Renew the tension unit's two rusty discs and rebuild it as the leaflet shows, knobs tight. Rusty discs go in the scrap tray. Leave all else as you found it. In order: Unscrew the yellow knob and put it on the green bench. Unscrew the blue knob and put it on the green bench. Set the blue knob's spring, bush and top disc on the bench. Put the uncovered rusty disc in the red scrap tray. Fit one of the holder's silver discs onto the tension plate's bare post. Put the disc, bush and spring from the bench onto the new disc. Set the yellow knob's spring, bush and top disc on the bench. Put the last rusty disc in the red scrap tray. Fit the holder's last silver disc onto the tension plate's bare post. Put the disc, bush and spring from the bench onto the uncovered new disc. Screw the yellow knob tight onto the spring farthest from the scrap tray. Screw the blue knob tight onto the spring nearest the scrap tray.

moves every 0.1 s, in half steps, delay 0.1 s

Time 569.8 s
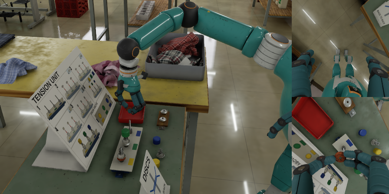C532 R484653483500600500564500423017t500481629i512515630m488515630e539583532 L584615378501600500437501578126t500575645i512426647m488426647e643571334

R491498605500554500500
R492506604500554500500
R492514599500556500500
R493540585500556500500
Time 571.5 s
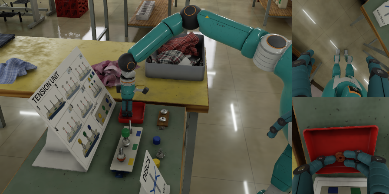C532 R481683515500600500491500400017t500481629i512515630m488515630e542589538 L584615378500600500437501578126t500575645i512426647m488426647e643571334

R500498500500504500500t500492500i500511500m500511500
Ri500511501m500511501
R501498498500502500500i500509500m500509500
R500486500t500498500i500506500m500506500
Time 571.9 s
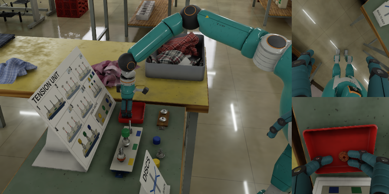C532 R481683515500600500489500401036t500473629i512526631m488526631e542589538 L584615378500600500437501578126t500575645i512426647m488426647e643571334

R501470498m500504500
R508446496500496500500i500499500m500499500
R521432490500488500500
R552452478500468500500i500497500
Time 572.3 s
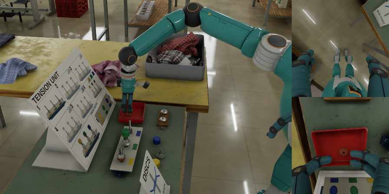C532 R483672514500600500493500400039t500472629i512528631m488528630e546586543 L584615378501600500437501578126t500575645i512426647m488426647e643571334

R581482464500446500500
R593496457499430497500m500499500
R594500458499422497500
R592500459500420500500
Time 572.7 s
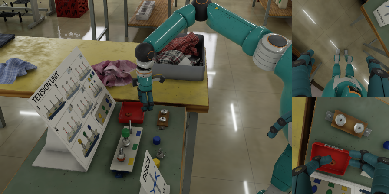C532 R502670505500600500542500409037t500472630i512526631m488527630e554583550 L584615378501600500437501578126t500575645i512426647m488426647e643571334

R584502463501426498500
R557508474499444497500e510504510
R531514487499462497500
R512510494498480499500
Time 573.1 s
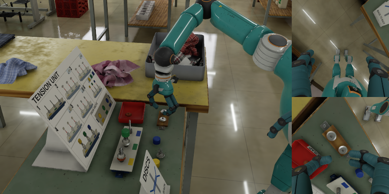C532 R515671499500600500577501436037t500472630i512526631m488527630e558583552 L584615378501600500437501578126t500575645i512426647m488426647e643571334

hold
hold
hold
hold
R500508500
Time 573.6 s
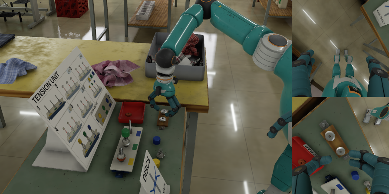C532 R516672499500600500578500438037t500472630i512526631m488527630e558583552 L584615378500600500437501578126t500575645i512426647m488426647e643571334

R500516500
R500528500
R501536498
R501532498
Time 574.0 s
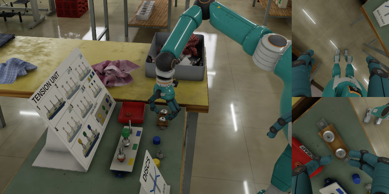C532 R516677499500600500578500437037t500472630i512526631m488527630e555583551 L584615378500600500437501578126t500575645i512426647m488426647e643571334

R500520500
hold
hold
R500500500
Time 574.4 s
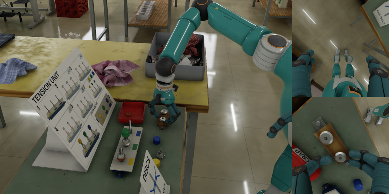C532 R516680499500600500578500438037t500472630i512526631m488527630e554584550 L584615378500600500437501578126t500575645i512426647m488426647e643571334

hold
Rt500504500i500496500m500496500
Rt500511500i500489500m500488500
Rt500501500i500499500m500499500
Rt500500499i500498500m500498500
Rt500501500i500495500m500495500
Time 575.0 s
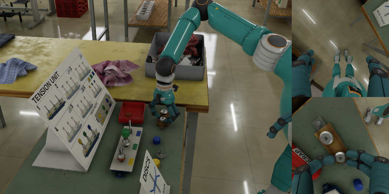C532 R516680499500600500578500438026t500478630i512521631m488521631e554584550 L584615378500600500437501578126t500575645i512426647m488426647e643571334

Rt500503500i500495500m500495500
Rt500504500i500495500m500495500
Rt500504500
Rt500499500i500499500m500499500
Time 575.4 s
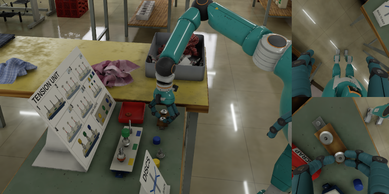C532 R516680499500600500578500438020t500479630i512517631m488517631e554584550 L584615378500600500437501578126t500575645i512426647m488426647e643571334

Rt500501499i500498499m500498499
Rt500503497i500497498m500497498
Rt500502499
Rt500504499i500496499m500496499
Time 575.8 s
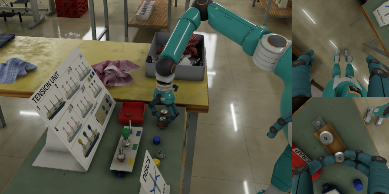C532 R516680499500600500578500438019t500480629i512516630m488516631e554584550 L584615378500600500437501578126t500575645i512426647m488426647e643571334

hold
Rt500505498i500495499m500495499
Rt500506497i500495498m500495498
hold
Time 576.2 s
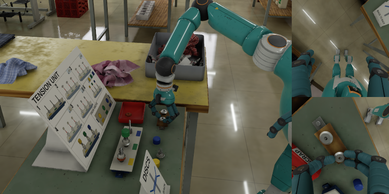C532 R516680499500600500578500438019t500480630i512516631m488516631e554584550 L584615378500600500437501578126t500575645i512426647m488426647e643571334

R500500500
R500488500
R500470500
R500442500
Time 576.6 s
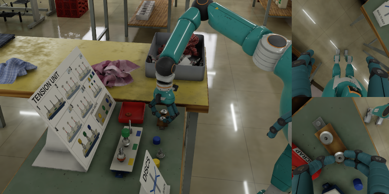C532 R516678499500600500578500437019t500480629i512516631m488516631e556583551 L584615378501600500437501578126t500575645i512426647m488426647e643571334

R497422498
R483414486
R468420473
R446444455
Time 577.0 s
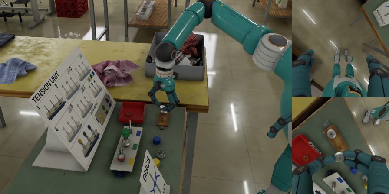C532 R514661497499600500578500438019t500480629i512515631m488516631e558582552 L584615378500600499437501578126t500575645i512426647m488426647e643571334

R429468444
R422486437
R422496437
R427500440e443506427
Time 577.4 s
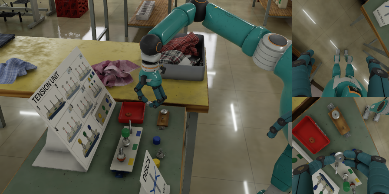C532 R498655484500600500578499438019t500480629i512515631m488516631e543584539 L584615378501600499437501578126t500575645i512426647m488426647e643571334

R433502446
R450500460
R470502477
R486500488
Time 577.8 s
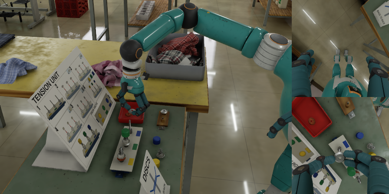C532 R485655474501600500578499438019t500480629i512515631m488516631e535585527 L584615378501600499437501578126t500575645i512426647m488426647e643571334

R495500497
hold
hold
hold
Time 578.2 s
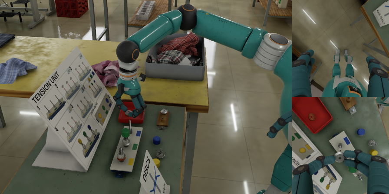C532 R484655473500600500578500438019t500480629i512515631m488516631e535585526 L584615378500600500437501578126t500575645i512426647m488426647e643571334

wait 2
R502508501t500505498m500494497
R502520501
R502532501
R502538501
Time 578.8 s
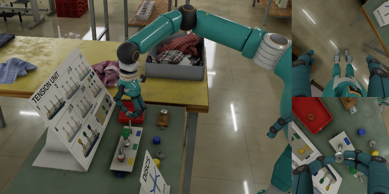C532 R484658474500600500578500438018t500480630i512515631m488516631e535586526 L584615378500600500437501578126t500575645i512426647m488426647e643571334

R502532501
R502522501
R500514500
R500512500
